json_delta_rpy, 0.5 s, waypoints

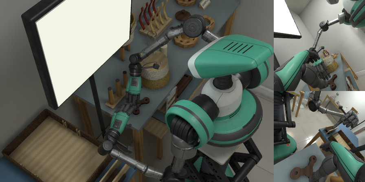R 426 95 88, 0 -1 -100, -57 82 -1, 96, tips 15 -12 123, 21 106 124, 4 106 125, -13 107 122, -28 104 102. L 330 236 178, 21 -74 -64, -25 59 -77, 78, tips 15 0 124, 21 -93 125, 4 -93 125, -12 -94 122, -28 -95 107. Base. Camera -351 832 1506, 45 -43 -78, -72 -69 -4

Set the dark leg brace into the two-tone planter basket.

{"right": {"position": {"x": 8.1, "y": 2.3, "z": -72.5}, "rotation": {"roll": 0.4, "pitch": -0.4, "yaw": 0.5}, "thumb": {"thumb_x": -0.1, "thumb_y": 0.1, "thumb_z": 0.0}, "index": {"index_x": 0.0, "index_y": -0.1, "index_z": 0.0}, "ring": {"ring_x": 0.0, "ring_y": -0.1, "ring_z": 0.0}}, "left": {"position": {"x": 0.4, "y": -0.4, "z": -0.2}, "thumb": {"thumb_x": 0.1, "thumb_y": 0.4, "thumb_z": 0.6}, "index": {"index_x": 0.0, "index_y": 0.0, "index_z": -0.4}, "middle": {"middle_x": 0.0, "middle_y": -0.6, "middle_z": 0.0}, "ring": {"ring_x": 0.0, "ring_y": 0.2, "ring_z": 0.0}}}
